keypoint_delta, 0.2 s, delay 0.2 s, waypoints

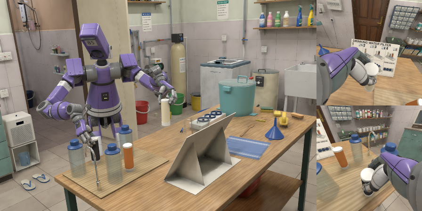R -387 607 1447, 54 84 -2, -3 0 -100, 44, tips 15 15 124, 24 72 126, 7 75 125, -10 40 67. L 19 428 1519, -22 79 -57, -93 0 36, 41, tips 16 -16 125, 24 -72 125, 6 -72 125, -10 -43 56. Base. Camera 742, -2 28 96, 100 5 0

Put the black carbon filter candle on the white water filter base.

R500495500499501483500501517t501518497i499495499m500493498r500500495 L501498500511501496484501506t502485498i499508499m500507498r500500500 B500500500
